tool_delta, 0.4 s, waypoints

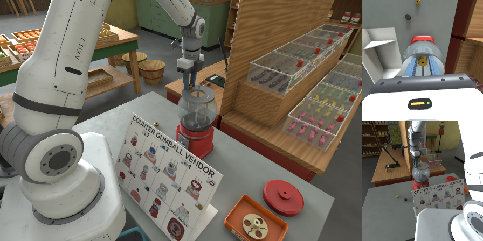R 42 392 721, -1 100 0, 65 0 76, 32. Base. Camera 722, 1 63 78, 100 -2 0

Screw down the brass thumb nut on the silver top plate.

R500500500500500389500 B500500500
